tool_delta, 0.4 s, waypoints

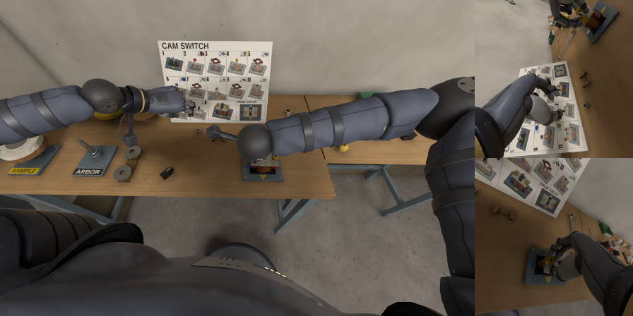R 56 449 310, 0 100 0, 35 0 94, 13, tips 8 34 123, 24 65 125, 5 58 123, -10 43 56, -22 42 51. L -183 382 436, 4 82 57, -97 16 -17, 29, tips 15 -24 125, 24 -68 125, 7 -69 125, -10 -40 66, -21 -39 59. Head 14 56. Camera 1394, 0 83 56, 100 0 0

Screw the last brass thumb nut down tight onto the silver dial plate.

R502501498500500412516t504492501i500505500m501512501r500498506l500498505 L500501500500500500501t500500500i499499500m500500501r500500500l500500500 E499500
